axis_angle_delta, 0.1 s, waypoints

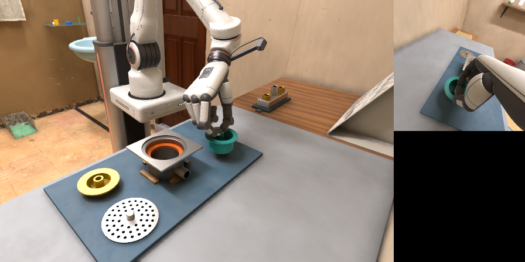R 628 -108 74, 34 2 -94, 11 -99 2, 0, tips 24 52 154, 27 78 157, 9 62 99, -14 58 88, -30 57 80. Camera 998 -524 396, -65 58 -49, 66 75 2

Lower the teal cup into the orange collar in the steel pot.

position: -1.0 -3.8 4.9; rotation: 0.12 -0.07 -0.99 4.2; gripper: 0.0; thumb: 0.1 0.6 -0.2; index: 0.1 -0.6 -0.3; middle: 0.0 0.0 -0.5; ring: 0.0 0.1 -0.5; little: 0.0 0.1 -0.3
